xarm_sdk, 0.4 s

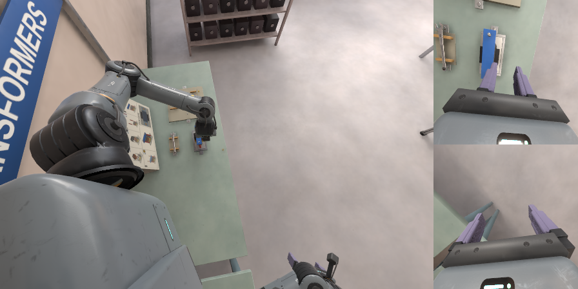R 398 -280 142, 18 15 -97, 68 -73 1, 94. L 310 401 123, 10 27 -96, 94 -35 0, 37. Base. Head 62 69. Camera 186 50 922, 17 32 -93, 88 -47 0
right.set_servo_cartesian([397.8, -279.5, 142.1, 179.1, -13.2, 43.2])
right.set_gripper_position(850)
left.set_servo_cartesian([309.6, 401.5, 123.2, 180.0, -17.0, 69.6])
left.set_gripper_position(336)
base.move(0.0, 0.0, 0.0)
head.move(62.1, 68.7)

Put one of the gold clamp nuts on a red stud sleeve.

right.set_servo_cartesian([397.9, -279.8, 142.1, 179.1, -13.2, 43.2])
left.set_servo_cartesian([361.0, 334.0, 90.9, 180.1, -2.9, 65.6])
left.set_gripper_position(218)
base.move(-0.1, -0.1, 0.0)
head.move(62.0, 68.7)
